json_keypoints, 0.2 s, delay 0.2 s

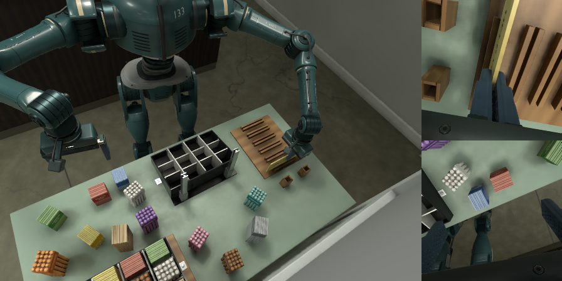R 467 -288 324, 0 0 -100, 0 -100 0, 110. L 501 416 79, 0 0 -100, -98 -22 0, 3. Base. Camera 865 -137 957, -49 26 -83, 32 94 10
{"right": {"points": [467.2, -288.1, 444.5, 467.3, -223.0, 324.5, 467.1, -353.0, 324.4]}, "left": {"points": [501.0, 415.5, 199.0, 490.0, 413.1, 79.0, 512.3, 418.0, 79.0]}, "base": [0.0, 0.0, 0.000]}

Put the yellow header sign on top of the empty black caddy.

{"right": {"points": [467.1, -288.1, 444.4, 467.2, -223.1, 324.4, 467.0, -353.1, 324.4]}, "left": {"points": [501.4, 415.6, 212.1, 491.5, 413.5, 92.1, 511.1, 417.8, 92.1]}, "base": [-0.1, 0.0, 0.000]}
